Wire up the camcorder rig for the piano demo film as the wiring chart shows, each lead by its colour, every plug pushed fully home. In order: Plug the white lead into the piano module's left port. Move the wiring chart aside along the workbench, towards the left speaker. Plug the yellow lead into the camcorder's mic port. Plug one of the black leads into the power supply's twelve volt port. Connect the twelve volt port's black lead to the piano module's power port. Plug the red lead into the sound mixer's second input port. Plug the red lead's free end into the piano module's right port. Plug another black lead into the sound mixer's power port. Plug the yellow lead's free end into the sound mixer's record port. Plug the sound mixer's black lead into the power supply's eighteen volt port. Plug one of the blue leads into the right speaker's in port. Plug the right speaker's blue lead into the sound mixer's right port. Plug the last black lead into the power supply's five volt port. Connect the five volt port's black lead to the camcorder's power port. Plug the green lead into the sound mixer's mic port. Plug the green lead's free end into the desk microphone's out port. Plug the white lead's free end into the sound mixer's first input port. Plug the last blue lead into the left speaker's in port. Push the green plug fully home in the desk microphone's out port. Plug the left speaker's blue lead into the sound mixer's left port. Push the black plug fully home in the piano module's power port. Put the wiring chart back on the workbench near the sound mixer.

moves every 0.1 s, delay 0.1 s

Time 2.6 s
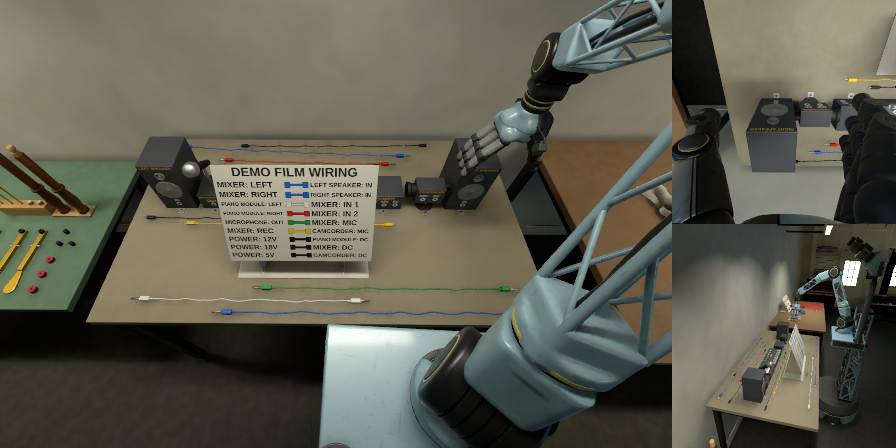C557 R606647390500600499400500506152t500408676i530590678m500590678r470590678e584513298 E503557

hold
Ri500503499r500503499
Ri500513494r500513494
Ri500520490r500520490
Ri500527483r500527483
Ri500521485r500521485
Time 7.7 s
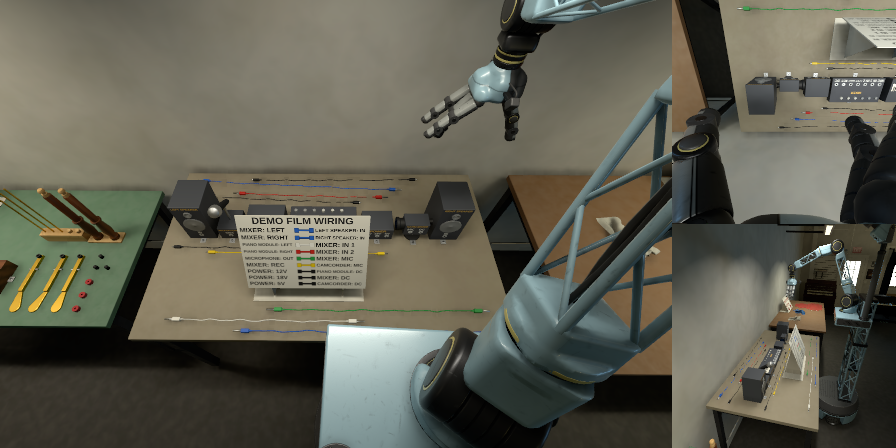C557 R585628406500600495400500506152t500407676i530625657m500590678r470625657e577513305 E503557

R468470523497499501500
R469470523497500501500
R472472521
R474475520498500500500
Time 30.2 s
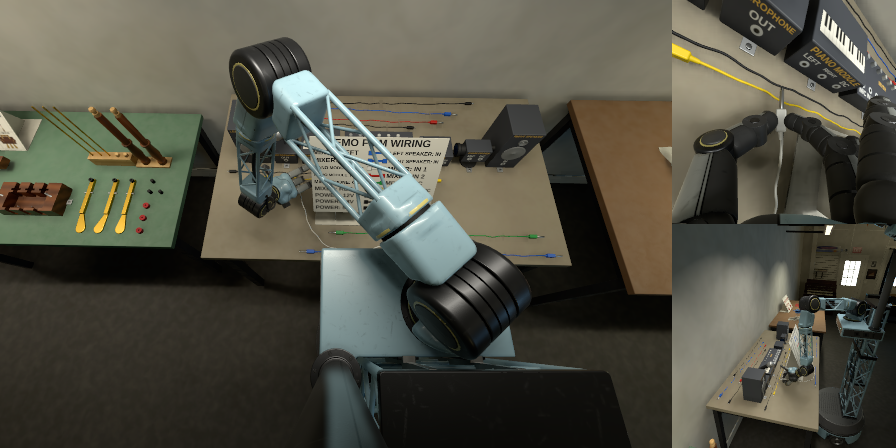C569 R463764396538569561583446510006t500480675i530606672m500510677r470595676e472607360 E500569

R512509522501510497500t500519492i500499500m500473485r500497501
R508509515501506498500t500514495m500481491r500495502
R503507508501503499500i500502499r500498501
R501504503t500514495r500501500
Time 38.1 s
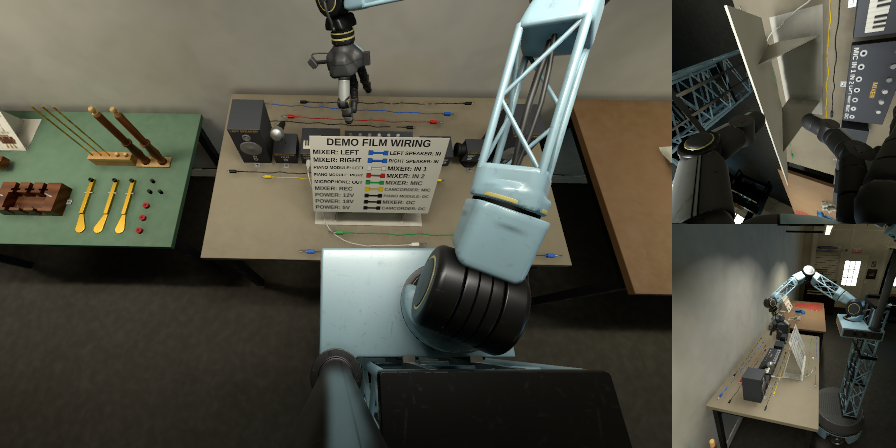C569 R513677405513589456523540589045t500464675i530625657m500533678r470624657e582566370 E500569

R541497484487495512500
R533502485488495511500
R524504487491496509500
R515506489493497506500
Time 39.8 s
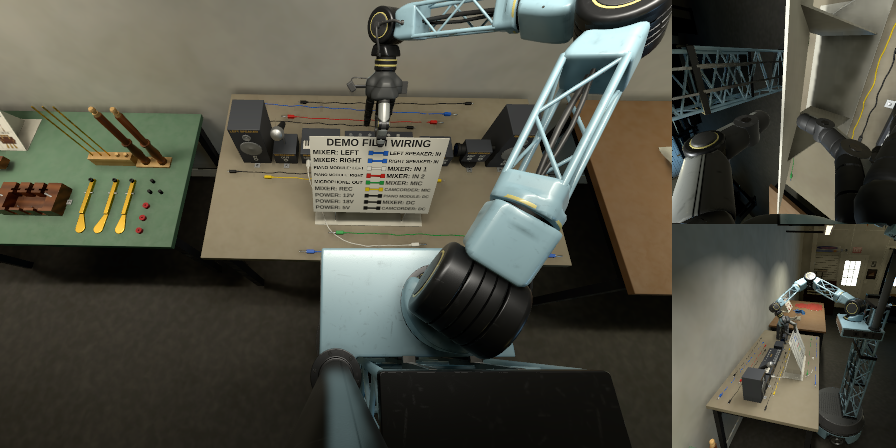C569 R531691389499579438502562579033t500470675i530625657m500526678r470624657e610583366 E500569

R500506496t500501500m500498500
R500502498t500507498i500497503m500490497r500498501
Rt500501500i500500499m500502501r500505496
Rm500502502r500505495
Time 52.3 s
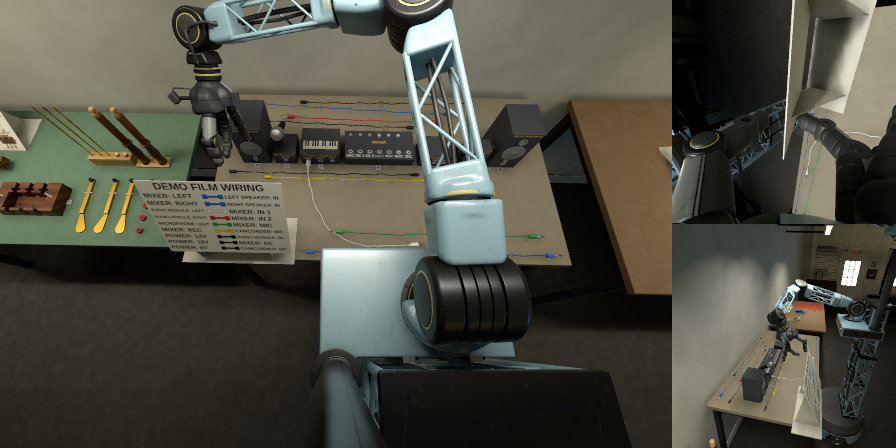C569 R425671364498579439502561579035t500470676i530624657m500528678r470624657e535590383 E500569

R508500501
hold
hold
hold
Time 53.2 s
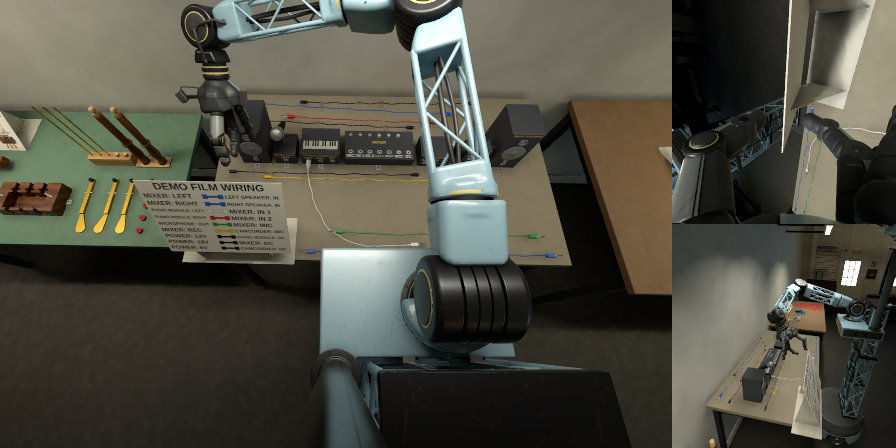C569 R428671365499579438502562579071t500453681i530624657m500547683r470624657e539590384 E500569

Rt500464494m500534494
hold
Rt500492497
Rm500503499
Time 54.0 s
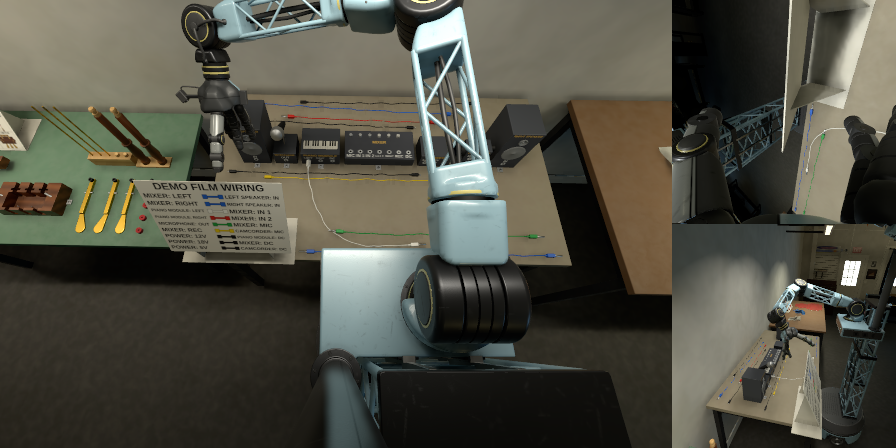C569 R429671365499579438502562579152t500410677i530624657m500587678r470624657e539589384 E500569

R527508501t500510500m500490500
R537512502t500509500m500490500
R544515502t500508500m500490500e538498499
R549518502502500500500t500506500m500489500
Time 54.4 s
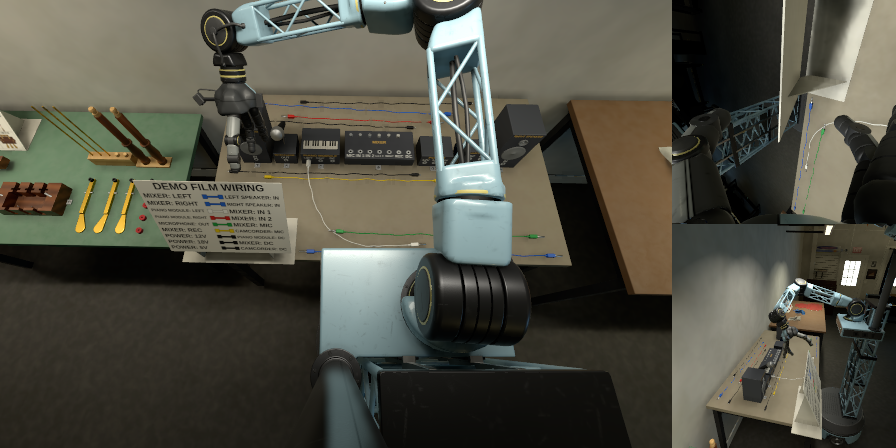C569 R442675365498579439502561579126t500423676i530624657m500572678r470624657e554589384 E500569

R550518502504500500500t500506500m500489500
R551518502507500499500t500507499m500489500
R551519502511499498500t500508499m500489500e538477487
R550520501515499498500t500508499m500489500
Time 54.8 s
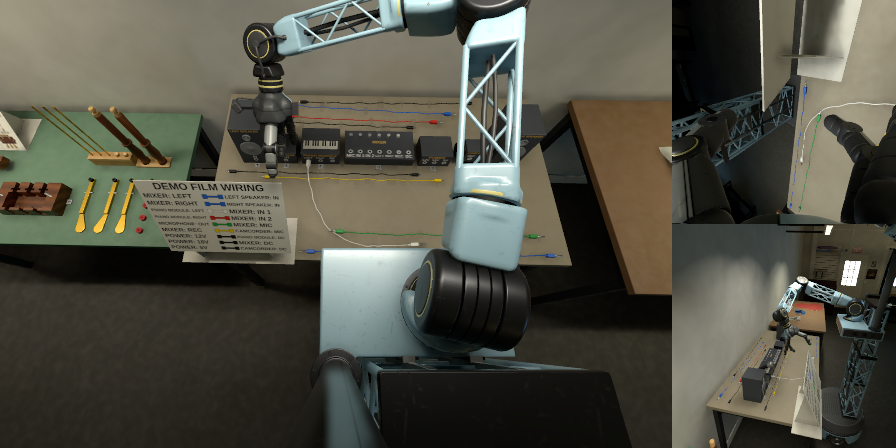C569 R463684366498584445502555584104t500431676i530625657m500559678r470624657e572584380 E500569

R549519500517500498500t500509500m500489499
R550520501518500498500t500509500m500489494
R550520502518499498500t500510500m500489489
R550520502517499498500t500509500m500489485
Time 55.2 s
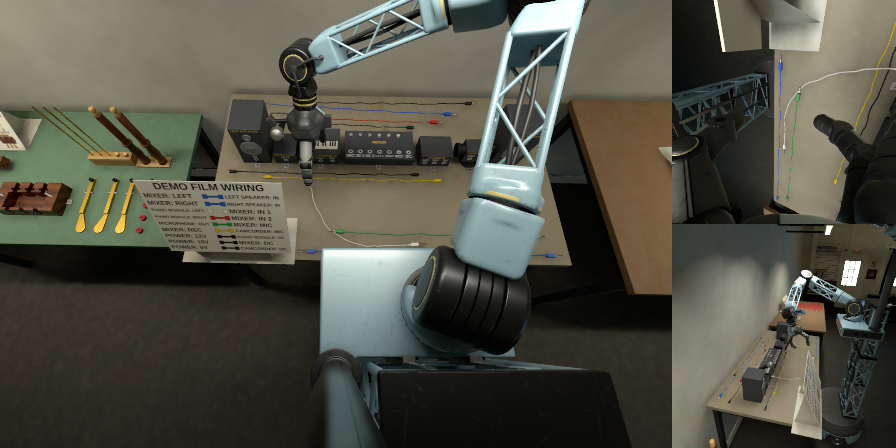C569 R485693367501595468503532595079t500441676i530625657m500544674r470624657e585570371 E500569

R550521502516500498500t500509500m500490488
R550522502515500498500t500509496m500491494e513471478
R550521502514500498500t500511491m500491498e511473479
R549521502513500498500t500511486m500494499e513482483
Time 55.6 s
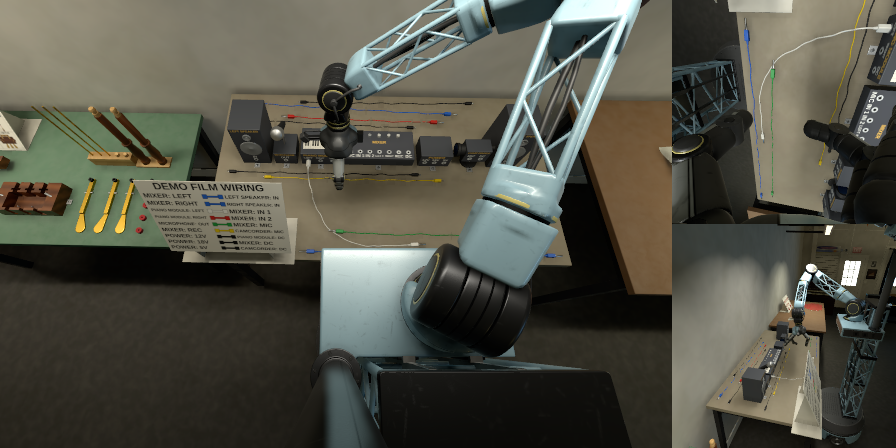C569 R507702369503599490503510599055t500452674i530625657m500531661r470624657e593559362 E500569

R550522502511500498500t500511486m500494500e516490486
R550522503508500498500t500510491m500495500e519498489
R549522504506500498500t500508495e523503490
R550522504503500498500t500506499e525507490
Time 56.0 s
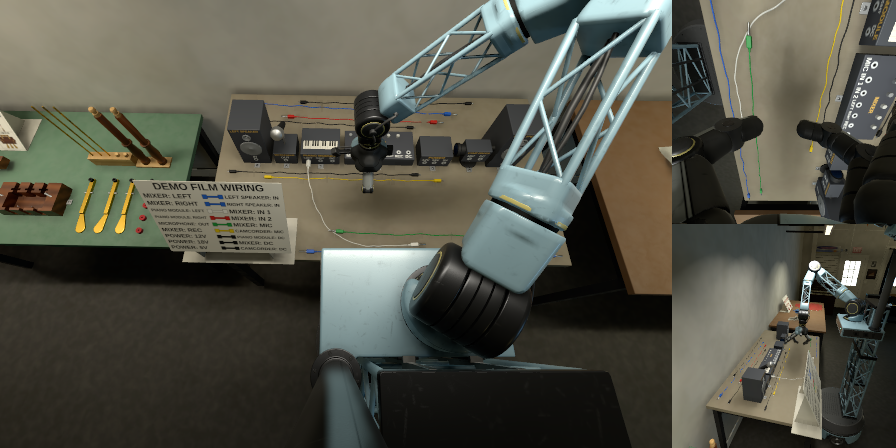C569 R528712370506600504503496600033t500467658i530625657m500523660r470624657e602558357 E500569

R551521504501500498500t500505500e527509489
R550520504499500498500t500506501e527510489
R550520504497500498500t500502500m500498499e526510489
R550520505495500498500t500504499i500496503m500493497r500496504e524511489
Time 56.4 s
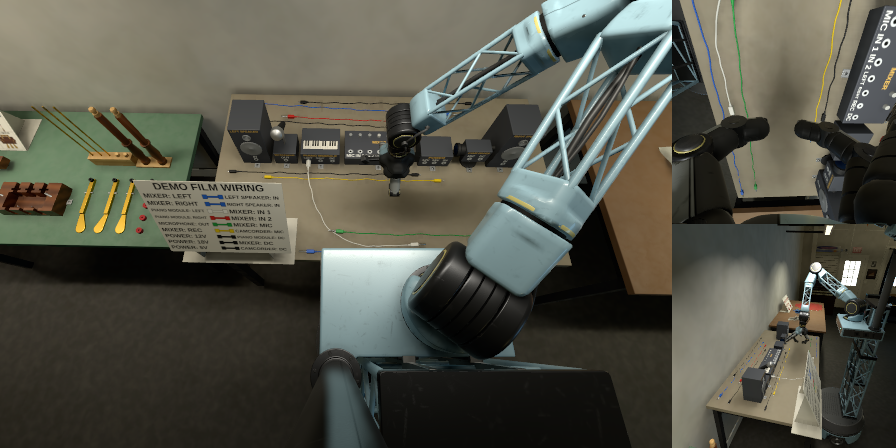C569 R550722372508600504503496600025t500473658i530625657m500522660r470624657e614562352 E500569

R550520505494500498500t500502500i500500499m500501500r500501500e522511490
R548519505492501499500t500502499i500500499m500499499r500499500e521513491
R547518505491501499500t500501500i500503498m500504501r500502498e521515492
R546518506490500499500i500501500m500502501r500503497e521519494
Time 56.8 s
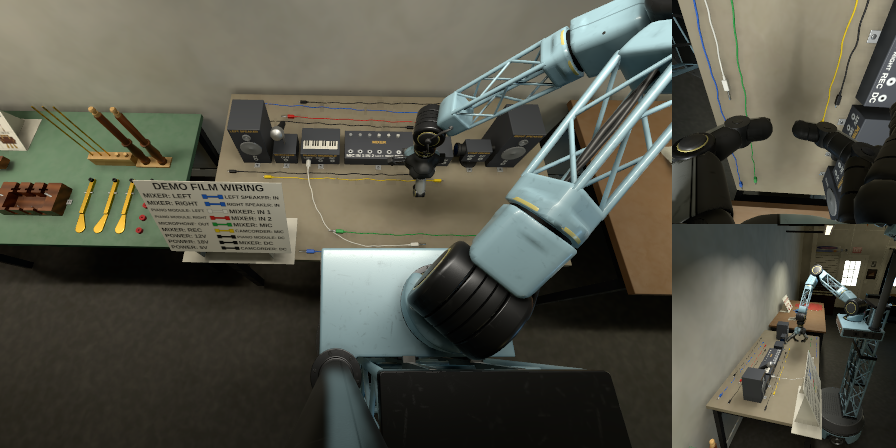C569 R569729373509599495503505600021t500475658i530623658m500520659r470623659e622565348 E500569

R546518506489499498500i500501500e522523495
R547519506488500498500e520527497
R546520505487500499500
R545522505486500499500
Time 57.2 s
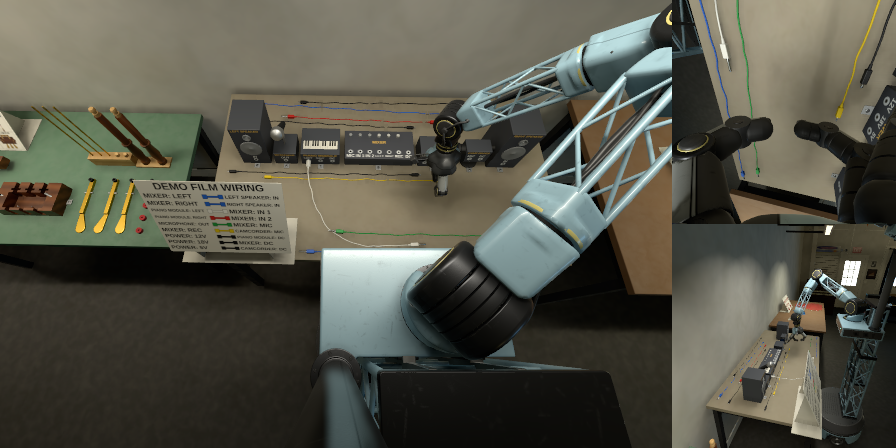C569 R592738376511597477503523597023t500475657i530624657m500522660r470622659e633579346 E500569

R541524505487499499500
R533523505489499499500
R525520503491499498500
R515514502495500498500
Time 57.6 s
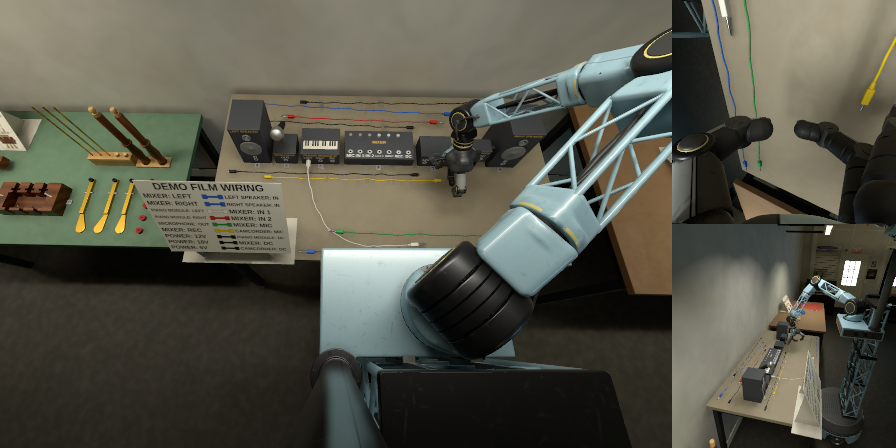C569 R608748377511591459502541591023t500475657i530624658m500522660r470622659e637594348 E500569

R507509502498500499500
R503504501
hold
hold
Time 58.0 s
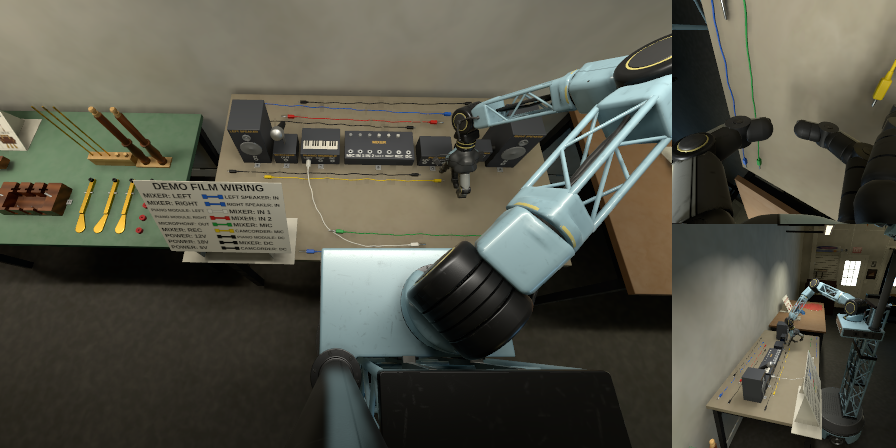C569 R611751378512589456503544590023t500475657i530624658m500522660r470622659e637597349 E500569

R499500499
hold
hold
R500507502
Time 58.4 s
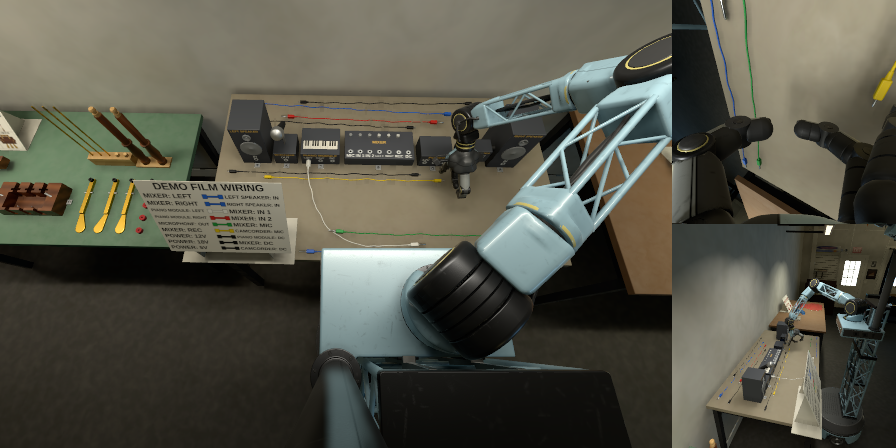C569 R611751378513589456503544590023t500475657i530624658m500522660r470622659e637597349 E500569

R499514504
R499520504
R500521503
R499519501
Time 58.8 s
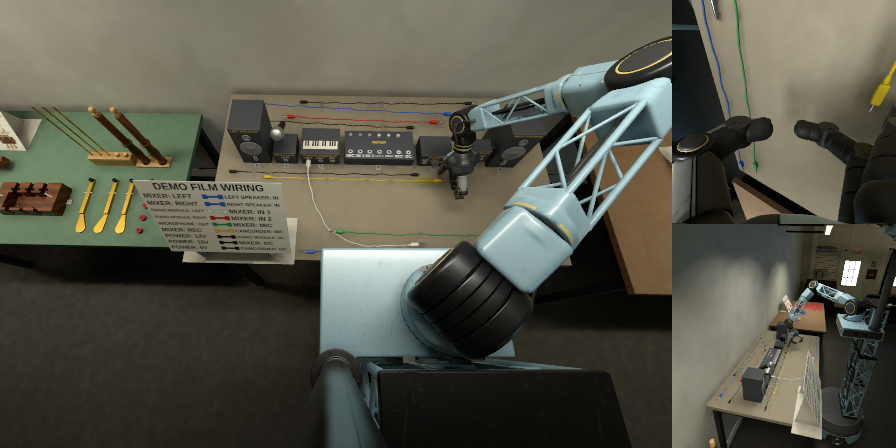C569 R611758379512589456503544590023t500475657i530624658m500522660r470622659e636604351 E500569

R500515500
R499509497
R498504492
R498500485
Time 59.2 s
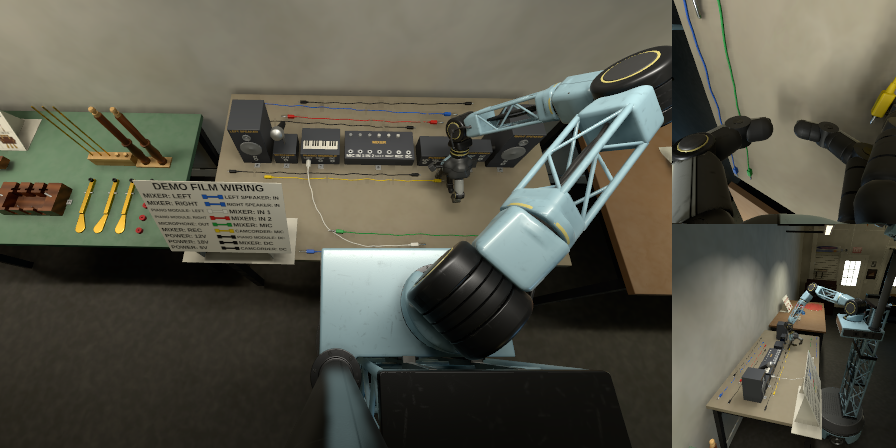C569 R611763378512589456503544590023t500475657i530624658m500522660r470622659e636607352 E500569

R498500479
R497500476
R496500475
R497499475
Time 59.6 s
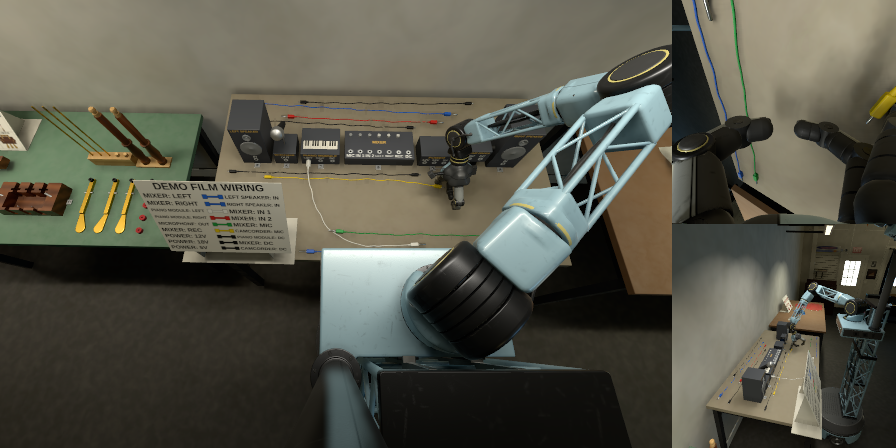C569 R609764369513589456503544590023t500475657i530624658m500522660r470622659e638604350 E500569

R497499475
R497500475
R496500476
R497499480
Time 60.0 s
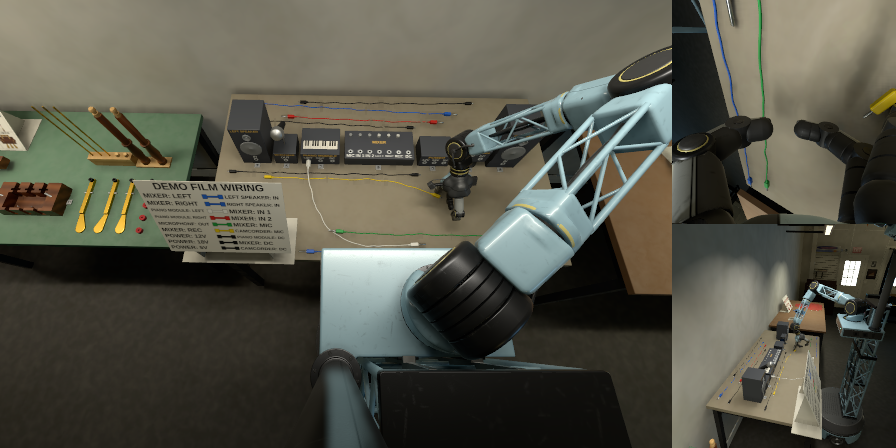C569 R608763359513589456503544590023t500475657i530624658m500522660r470622659e640602347 E500569

R498496486
R499487494
R500478501
R500477504
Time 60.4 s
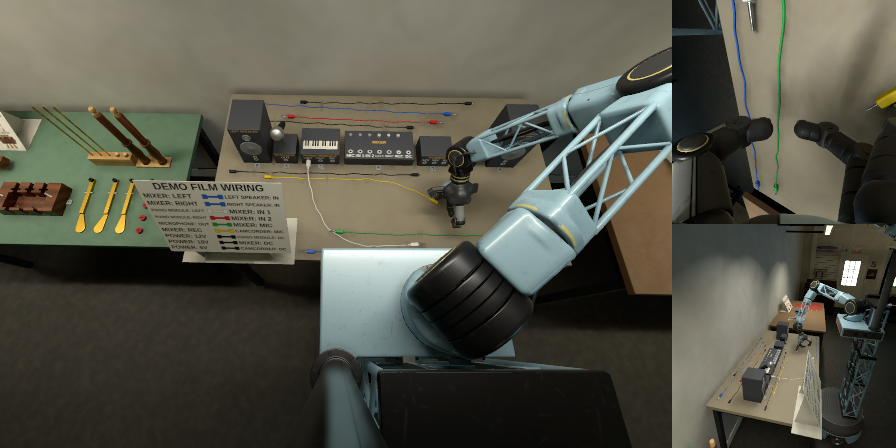C569 R607761354513589456502544590023t500475657i530624658m500522660r470622659e640599346 E500569

R500482504
R500491502
hold
hold
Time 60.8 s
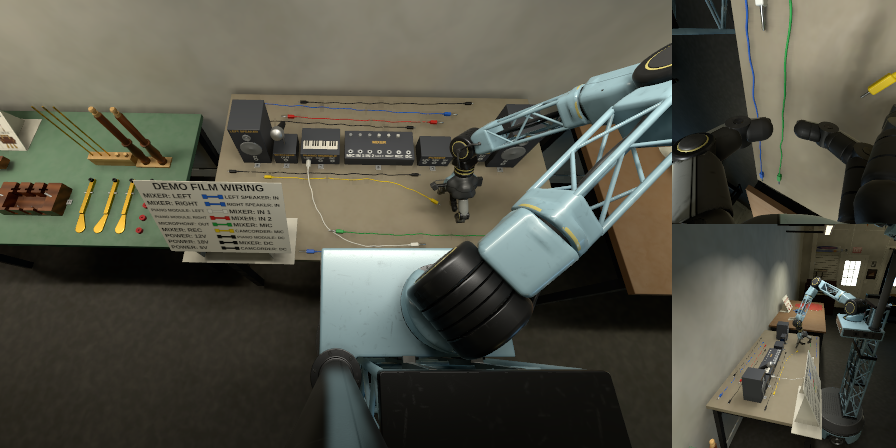C569 R607753355513589456502544590023t500475657i530624658m500522660r470622659e640592344 E500569

hold
R499497502
R499493503501500499500
R498490505502502497500
R497490507503504496500
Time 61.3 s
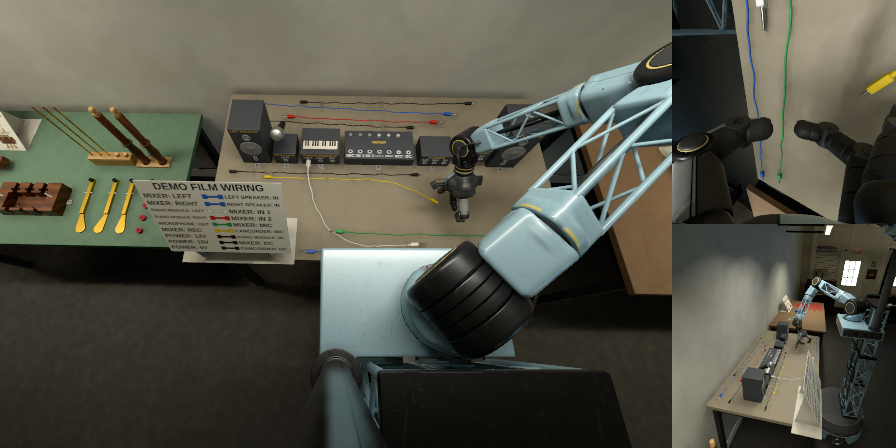C569 R607752356513589457503543590023t500475657i530624658m500522660r470622659e639590344 E500569

R497494509505505493500
R497498511507506491500
R496503512508508491500
R495508513508508491500
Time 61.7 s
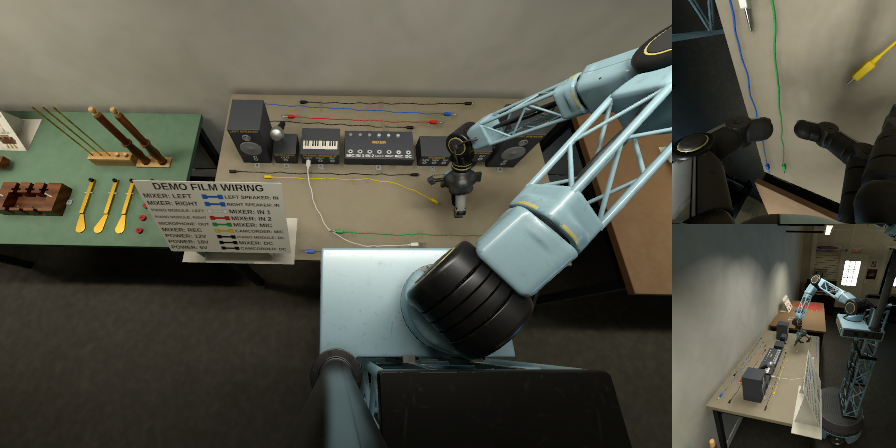C569 R606750360520591463516534593023t500475657i530624658m500522660r470622659e633586349 E500569

R496512515509508490500
R495513516509508490500
R493512517509508491500
R494512518510508491500
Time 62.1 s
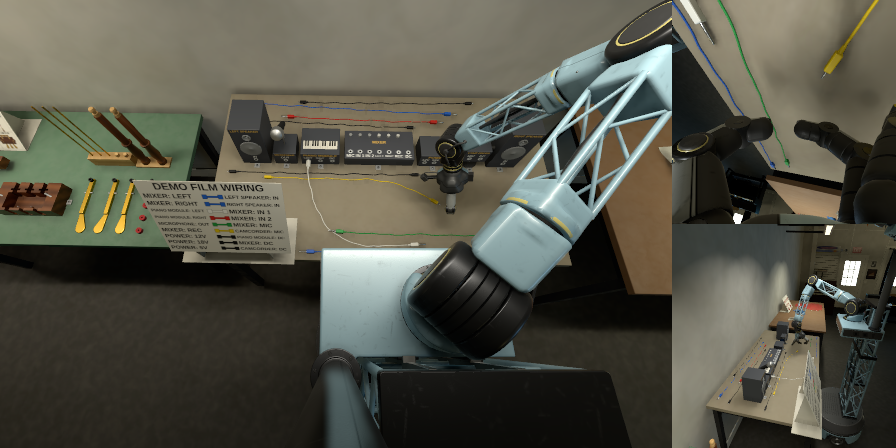C569 R604755367528592471532519593023t500475657i530624658m500522660r470622659e625589357 E500569

R494512518511508491500
R494511518510507492500
R495510515509506493500
R496510511508505494500
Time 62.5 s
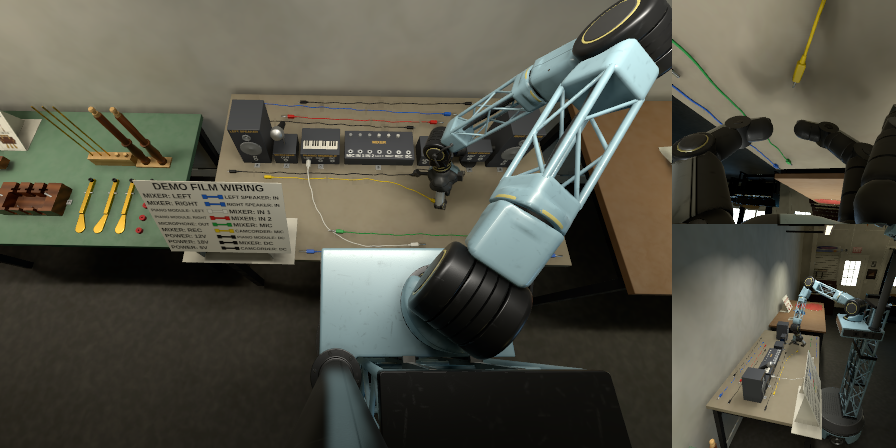C569 R602759374536591480543504590023t500475657i530624658m500522660r470622659e619591363 E500569

R497509507506504496500
R498506504504502498500
R499503501
hold
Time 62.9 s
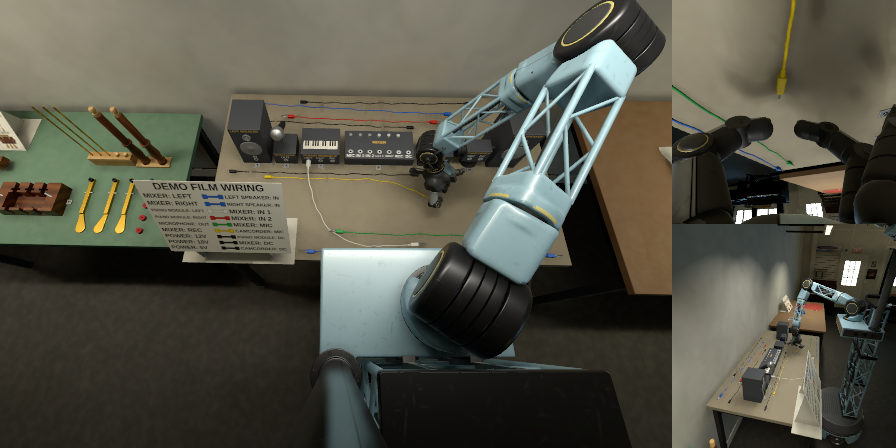C569 R601763378540590485549492587023t500475657i530624658m500522660r470622659e615595366 E500569

R500500500500500500500
hold
R500501500
R499504500500501500500
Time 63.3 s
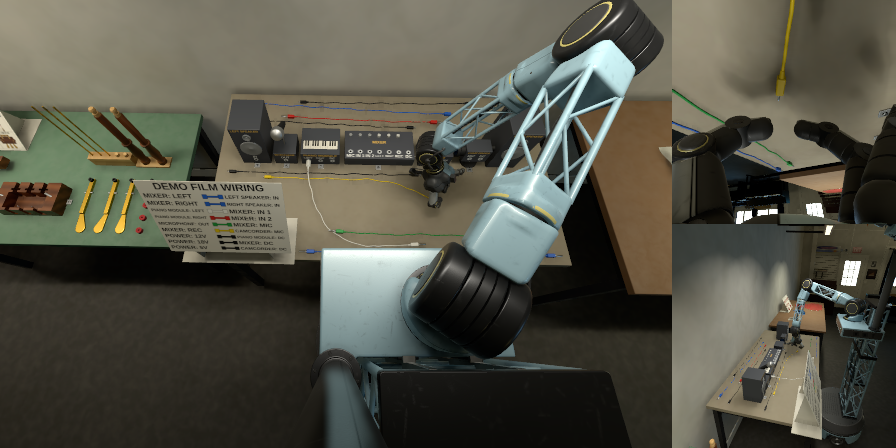C569 R601763378540590485549492587023t500475657i530624658m500522660r470622659e615595367 E500569

R498507501
R496513502500502500500
R494518503500503500500
R494521503500503500500
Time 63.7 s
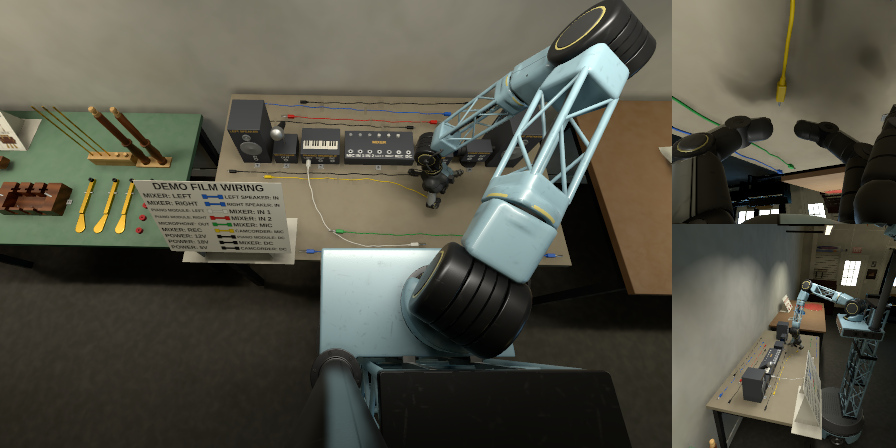C569 R599768379540590484551493586023t500475657i530624658m500522660r470622659e614601369 E500569

R495521503500503500500
R497518501
R498514501
R499509500501500500500
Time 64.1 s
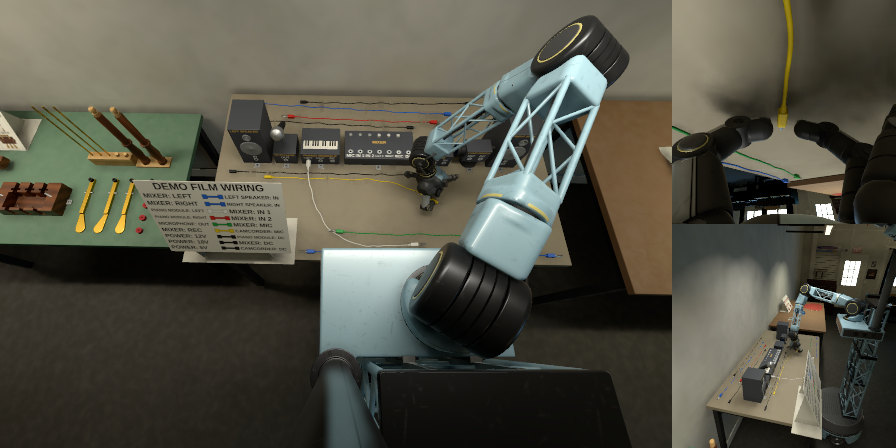C569 R598776379539590482554493584023t500475657i530624658m500522660r470622659e612609371 E500569

R500505501
Rt500500501
hold
Rt500499502
